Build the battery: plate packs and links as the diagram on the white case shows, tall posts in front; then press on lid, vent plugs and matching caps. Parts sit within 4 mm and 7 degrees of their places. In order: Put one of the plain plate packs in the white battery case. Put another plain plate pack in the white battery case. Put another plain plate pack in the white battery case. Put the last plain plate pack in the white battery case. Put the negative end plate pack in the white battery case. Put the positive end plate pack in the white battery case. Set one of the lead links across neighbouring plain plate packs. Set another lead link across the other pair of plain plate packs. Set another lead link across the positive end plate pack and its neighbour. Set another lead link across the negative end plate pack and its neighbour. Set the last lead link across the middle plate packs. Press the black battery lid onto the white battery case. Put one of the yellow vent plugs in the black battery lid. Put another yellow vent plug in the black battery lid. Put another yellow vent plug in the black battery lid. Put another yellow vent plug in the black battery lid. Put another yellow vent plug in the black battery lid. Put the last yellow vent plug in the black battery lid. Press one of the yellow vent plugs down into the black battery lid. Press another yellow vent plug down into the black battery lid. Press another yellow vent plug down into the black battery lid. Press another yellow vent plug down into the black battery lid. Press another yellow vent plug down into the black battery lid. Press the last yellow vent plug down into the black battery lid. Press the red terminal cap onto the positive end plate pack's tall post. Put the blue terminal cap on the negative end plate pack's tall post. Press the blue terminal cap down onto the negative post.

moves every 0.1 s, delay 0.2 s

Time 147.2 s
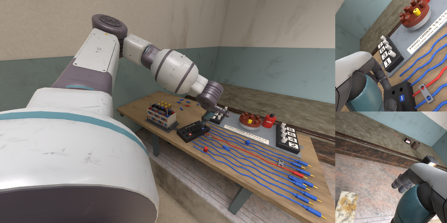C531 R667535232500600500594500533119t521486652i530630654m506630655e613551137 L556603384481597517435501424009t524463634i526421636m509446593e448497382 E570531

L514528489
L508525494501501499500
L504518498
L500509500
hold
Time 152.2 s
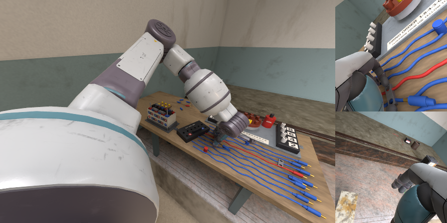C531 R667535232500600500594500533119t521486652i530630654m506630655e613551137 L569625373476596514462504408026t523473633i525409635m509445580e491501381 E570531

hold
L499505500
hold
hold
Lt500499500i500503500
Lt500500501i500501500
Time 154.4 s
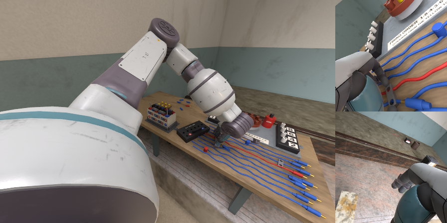C531 R667535232500600500594500533119t521486652i530630654m506630655e613551137 L569623373475596513463503407025t524474634i525410636m509446591e490499380 E570531

L499473499499514498500t500496498i500503498m500501496
L499478500499518497500t500500499i501504498m500500501
L500483500498520497500t500497499i501506499
L500487501498521497500t500501500i500500501
L500490500497522497500t500498500i500502500m500500499
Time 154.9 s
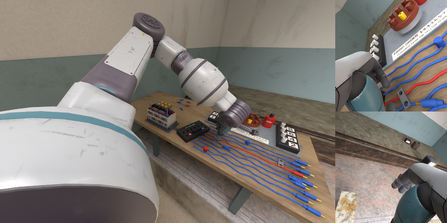C531 R667535232500600500594500533119t521486652i530630654m506630655e613551137 L570610373483597517440503420020t524471633i525415635m509446592e472497382 E570531

L500492500497522497500i500501500m499500500
L500494501496522497500t500501501i500501500
L500496501496522497500t500499500i500503500m500500499e459524504
L500497501496521497500i500501500m500500501
L500498501496521498500
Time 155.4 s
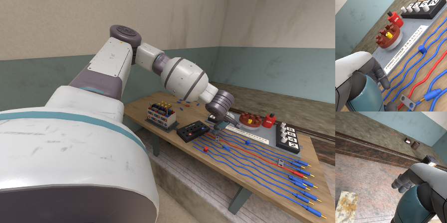C531 R667535232500600500594500533119t521486652i530630654m506630655e613551137 L570606373493598516416503446018t524469633i526416635m508446592e450507386 E570531

L500500501496522499500t500498500i500499500
L501501501496522499500e484500497
L501502500496522499500
L501503501496521499500
L501503501496520500500
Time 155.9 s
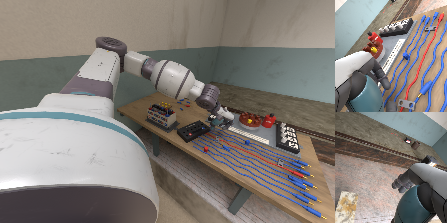C531 R667535232500600500594500533119t521486652i530630654m506630655e613551137 L571606372501599510401503485015t524467633i526417635m508446593e439510385 E570531

L501505502496520500500e505494499
L502507502496520500500e496526507
L501512502495519501500e490551512
L500514502496517501500e491556511
L500515501497515501500
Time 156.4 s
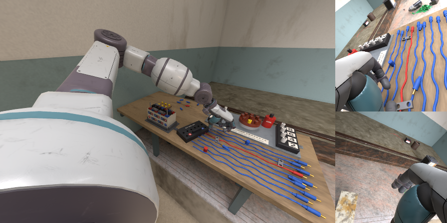C531 R667535232500600500594500533119t521486652i530630654m506630655e613551138 L572609373504600503402503517015t524467633i526417635m508446593e439515386 E570531

L501515500498510500500
L501514499499506500500
L500509499
hold
hold
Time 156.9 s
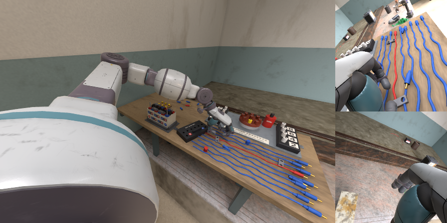C531 R667535232500600500594500533119t521486652i530630654m506630655e613551138 L572616373503600499407503536015t524467633i526417635m508446593e440526388 E570531

L501502502500502500500
L502504503500503500500
L502506503500503500500
L502508502500503500500
L501511501
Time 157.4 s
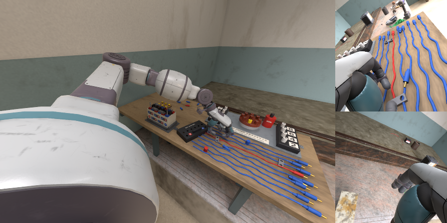C531 R667535232500600500594500533119t521486652i530630654m506630655e613551137 L572617373503600499408504538015t524467633i526417635m508446593e441526389 E570531

L500512501
L500512500
L500511500
L500509500
L500507500
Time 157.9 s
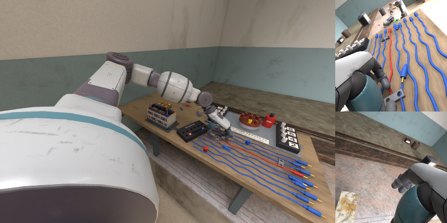C531 R667535232500600500594500533119t521486652i530630654m506630655e613551137 L572623374503600498409503540015t524467633i526417635m508446593e444526389 E570531

L500506500
L500506500
L500504500
hold
hold
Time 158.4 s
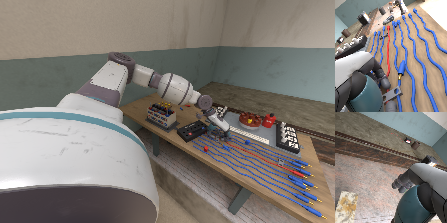C531 R667534232500600500594500533119t521486652i530630654m506630655e613551138 L573625374503600499408504540015t524467633i526417635m508446593e445526389 E570531

Lt500499501i500501501
Lt500496501i501504501
hold
Lt500496500i501505500
Li500505500
Li500505500
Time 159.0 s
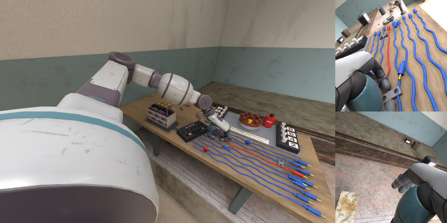C531 R667535232500600500594500533119t521486652i530630654m506630655e613551138 L573625374503600499408504540010t524464633i527421635m508446593e445526389 E570531

Lt500498500i500504500
Lt500498501i500504501
Lt500497501i500500501
Lt500501500i500501500
Lt500498498i500502498m500500497
Lt501496498i501505498m501501496
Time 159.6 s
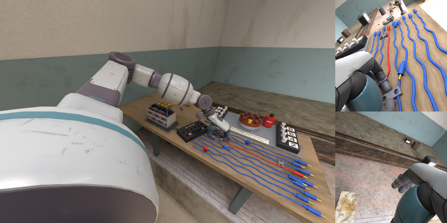C531 R667534232500600500594500533119t521486652i530630654m506630655e613551138 L573625374503600499408504540005t524461633i527425635m508446593e445526389 E570531

Li501505498
L499499500t501495499i501505499m500500496
L499494500m500500496
L499489501500499500500t500494498i500505498m500500496
L498485501t500494498i501506498m500500496
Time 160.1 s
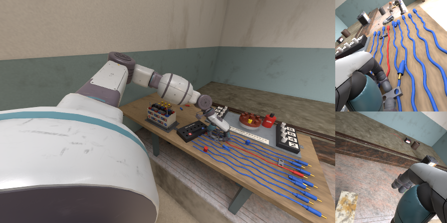C531 R667535232500600500594500533119t521486652i530630654m506630655e613551137 L572624374503600499408503540004t525461632i527427635m509446587e444526389 E570531

L495479503500498501500e487502498
L492475505500496501500m500500496
L490475506500494501500e474527497
L488481505500494501500m500499497e472555496
L488484506500494502500e477568495
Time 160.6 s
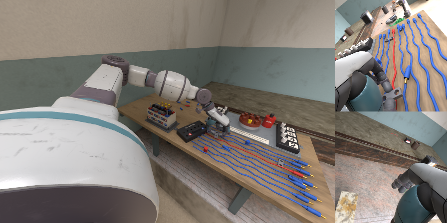C531 R667535232500600500594500533119t521486652i530630654m506630655e613551138 L570614376502600499406503535003t524460633i527427635m509446582e436533388 E570531

L488484508500494502500e484562493
L482481511501490503500m500499498e483558489
L472476516501485503500e481553485
L463475520501481504500e480547483
L458476524501478505500
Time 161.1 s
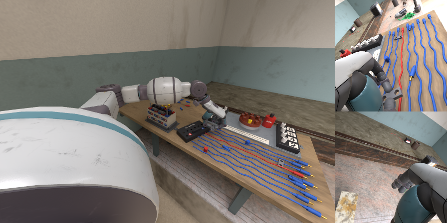C531 R667535232500600500594500533119t521486652i530630654m506630655e613551137 L561605381500600499402500519004t524460633i527427635m509445579e424566383 E570531

L457480526500477506500
L456484527500477506500
L456486526499477506500
L456489525499477506500
L456491526499477506500
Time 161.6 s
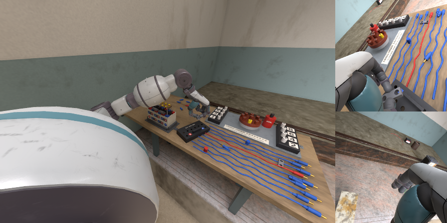C531 R667535232500600500594500533119t521486652i530630654m506630655e613551137 L539595394493600497402492480004t524460633i527427635m509445578e415583374 E570531

L456493526499477506500e483502490
L456494527498477506500e483500491
L456496526498477505500e485503490
L458498525498478505500
L464500522498481504500
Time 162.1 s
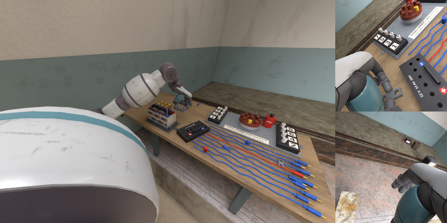C531 R667535232500600500594500533119t521486652i530630654m506630655e613551137 L515592408488599488422483440004t524460633i527427635m509445578e407588368 E570531

L471501518498485504500
L479503513499489503500t502494498i501506497
L486502509500493502500
L494502504500497501500
L498500501
